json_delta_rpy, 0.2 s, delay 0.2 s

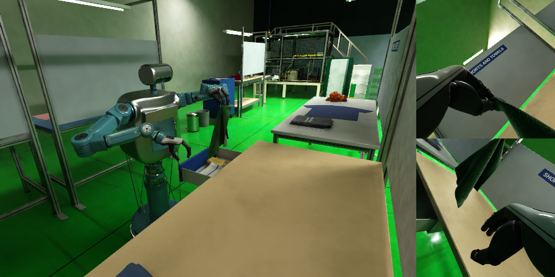R 478 -176 962, 28 19 -94, 77 54 34, 43, tips 15 18 124, 21 76 125, 4 76 125. L 567 80 1197, 69 -25 -67, -63 23 -74, 1, tips 15 -39 125, 21 -54 127, 3 -55 128. Base. Camera 1225 -923 1435, -58 74 -34, 80 60 -3

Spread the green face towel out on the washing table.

{"left": {"grip": 0.00}, "base": {"forward": 6.9, "left": -41.4, "turn_left": 0.0}}
